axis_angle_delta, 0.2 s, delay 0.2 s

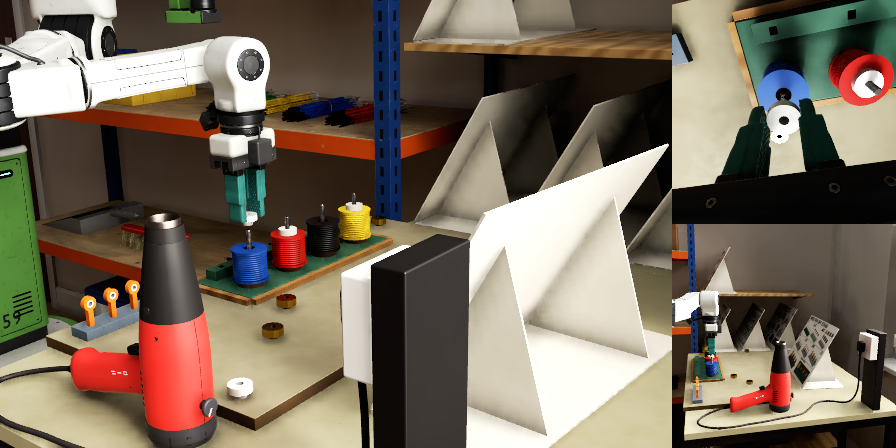R 720 -7 144, 0 0 -100, 1 100 0, 29. Base. Camera 1597 -908 484, -59 76 -28, 79 61 -3

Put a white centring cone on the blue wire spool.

position: 0.0 0.0 -1.2; rotation: -0.74 -0.47 -0.48 0.1; gripper: 0.0
base: 0.0 0.0 0.0
